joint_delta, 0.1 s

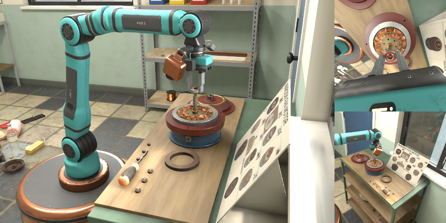R joints 20 6 83 0 91 93, 682 -221 204, 0 0 -100, 92 -38 0, 33. Base. Camera 832 -1323 620, -21 89 -41, 98 21 -4

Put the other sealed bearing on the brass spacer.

R501498510500492499467 B500500500
